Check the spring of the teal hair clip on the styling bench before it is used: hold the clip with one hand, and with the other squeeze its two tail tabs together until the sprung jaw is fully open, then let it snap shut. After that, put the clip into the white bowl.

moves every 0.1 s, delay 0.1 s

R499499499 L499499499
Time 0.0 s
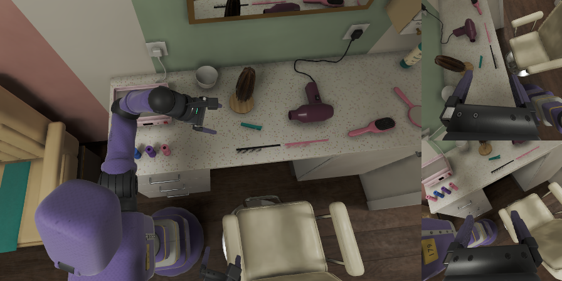C569 R508669236516566574597505474068e495680165 L505660326573568505480529406068e433668337

L504503504499500500500
L512508513497501499493
L519513521495501498500
L523518525494501498485
L524522526494502499500
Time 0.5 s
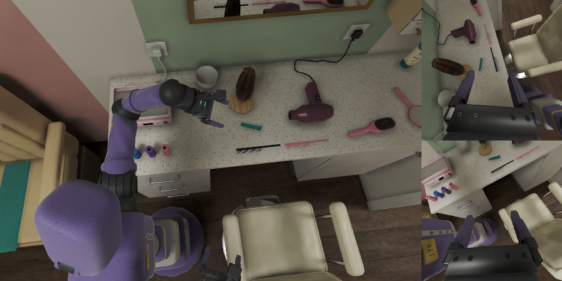C569 R508669236516566574597505474068e495679165 L512665333574567500479523405055e433669337

R498500498 L524524525493502499493
L523525524493502498500
L522526524492502498494
L521527525492502499500
L521527526492501500500
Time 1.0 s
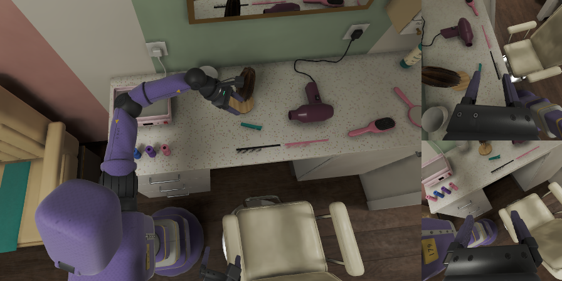C569 R508669236516566574597505474068e495679164 L526680348575565486474509404040e437662337

L519522523494500500500
L516516517496500499500
L510510509
L503503502499500499500
hold
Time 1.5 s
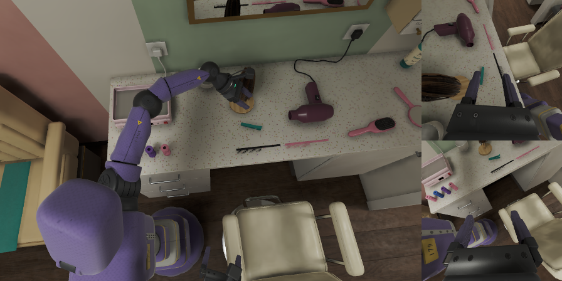C569 R508669236516566574597505474068e495679164 L535690358575563479473500404040e453654334

hold
hold
L499499498
hold
R499503499e501503500 L498502498e503504499
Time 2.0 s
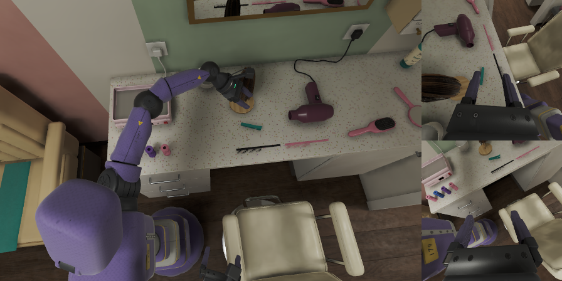C569 R508669236516566574597505474068e495679164 L535690358575563479473500404040e454654334

R499508499e500507499 L498507498e503508499
R499513498e501512499 L498512497e503512499
R499517498e502517499 L498517497e503517499
R499521499e502520499 L498521498e504521500
R499526499e500523498 L498524498e504521500
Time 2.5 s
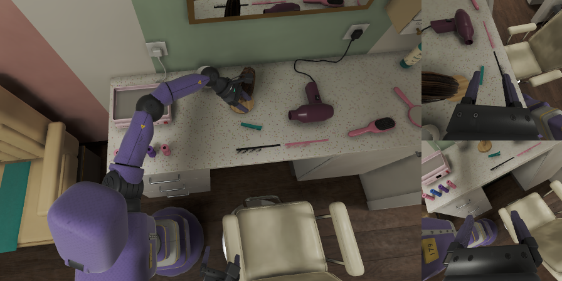C569 R508676236516566574597505475068e495685163 L535697358575563479473500404040e454660334

R499526498e499524498 L498525498e504522500
R499522498e501522499 L498522498e504521500
R499520499e502520500 L498519498e503520500
R499519499e503519501 L498517498e503519500
R499519499e503519501 L498518498e503519500
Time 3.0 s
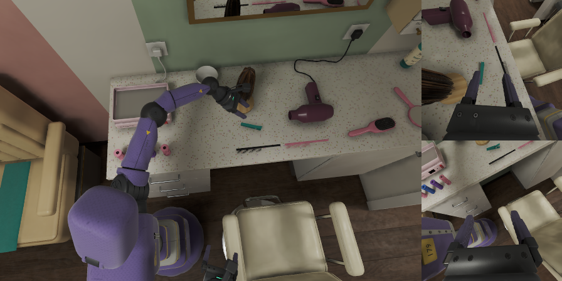C569 R509690236516566574597505474068e495697162 L535711358575563479473500404040e454671335

R499518499e503519501 L498518498e503519500
R499517499e503518501 L498516497e503518500
R498518498e503519500 L498517497e503519500
R498520498e503521500 L498519498e503521500
R499520499e503521501 L498520498e503521500
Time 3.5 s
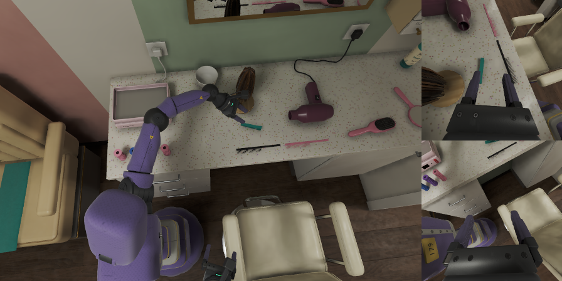C569 R508700236516566574597505474068e496707161 L535722358575563479473500404040e454682335

R499520499e503520501 L498519498e503520500
R499520499e503521500 L498519498e502520500
R499519499e504520501 L498518498e502521501
R498518499e504519501 L498517498e502520501
R498519498e503519500 L498517498e502519500
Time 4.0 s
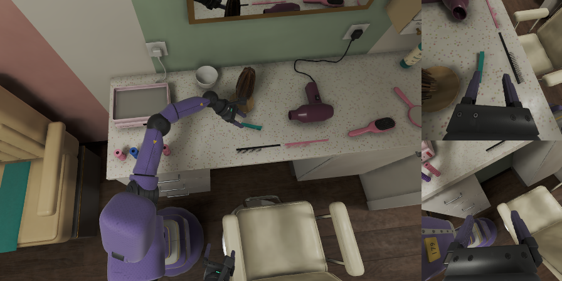C569 R509712237516566574597505474068e497718161 L535733358575563479473500404040e453693336

R499520498e503520500 L498519498e502520501
R499518499e504519501 L498517498e501520501
R498513499e506516502 L497512498e501517500
R498508499e506511502 L497506498e501512500
hold
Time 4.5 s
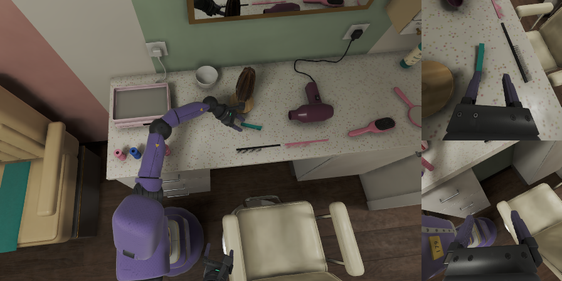C569 R508721236516566574596505474068e499728161 L535742358575563479473500404040e453704336

L498499497
hold
hold
hold
L503505507
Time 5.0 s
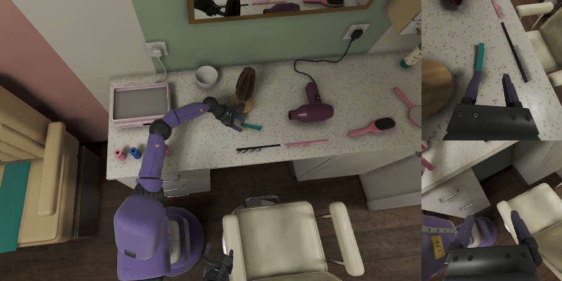C569 R508721236516566574597505474068e500729161 L535742358575563479473500404040e452706336

L509511514
L510513512501500500500
L507511508
L502506503
hold
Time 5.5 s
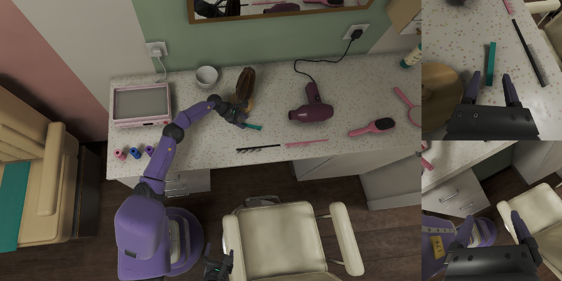C569 R508721236516566574597505474068e500729161 L539748364575563479473500404040e464709334

hold
hold
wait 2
L498500498500500500496
L498502498
L499503498500500500492
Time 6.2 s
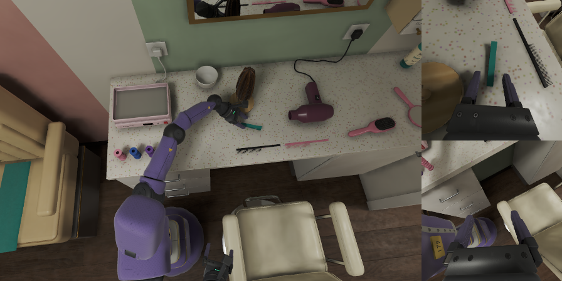C569 R508721236516566574597505474068e500729161 L539749364575563479473500404039e465709334

L499503497
L498503497
L498504498
L498504498
L498504497
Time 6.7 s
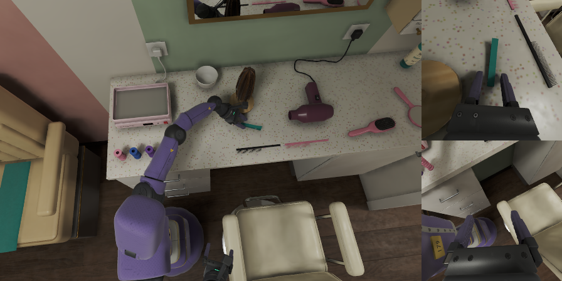C569 R508721236516566574597505474068e500729161 L540752364575563479473500404032e466711334

L498504497
L498504498
L498503498
L498499498
hold
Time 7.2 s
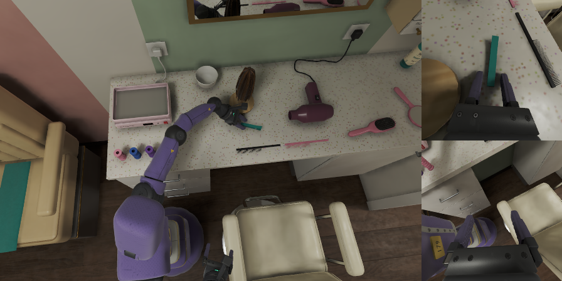C569 R508721236516566574597505474068e500729161 L540753364575562479473500404032e466712334

hold
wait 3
L498499498500500500468
hold
hold
hold
